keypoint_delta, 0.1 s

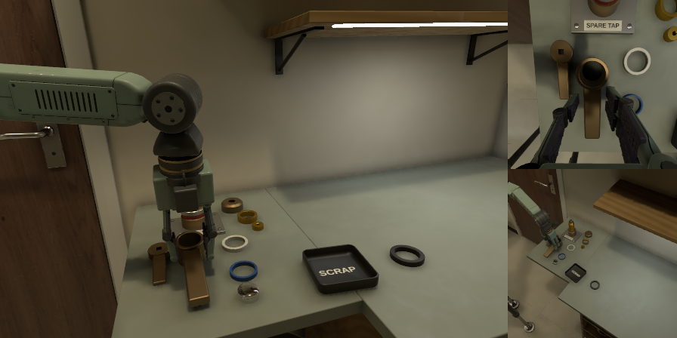R -118 282 457, -4 99 14, 96 0 28, 44. Camera 339, -1 31 95, 100 4 0

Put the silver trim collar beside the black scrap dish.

R496469525502500509494500506
